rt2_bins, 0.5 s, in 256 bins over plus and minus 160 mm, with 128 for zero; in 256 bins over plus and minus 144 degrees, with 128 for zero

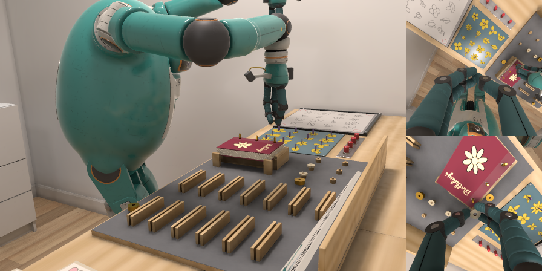R 417 -256 131, 0 -1 -100, -18 98 -1, 9, tips 0 -15 145, 12 8 146, -12 13 147. L 468 -18 336, 0 0 -100, -1 -100 0, 0, tips 0 5 145, 12 -3 146, -12 -3 146. Base. Camera 208 -1293 375, 1 97 -26, 100 -2 -5

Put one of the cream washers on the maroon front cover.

0 126 128 124 128 128 129 255 128 128 128 128 128 128 128 128 128 128 128 128 128 128 128 255 128 128 128 128 128 128 128 128 128 128 128 128
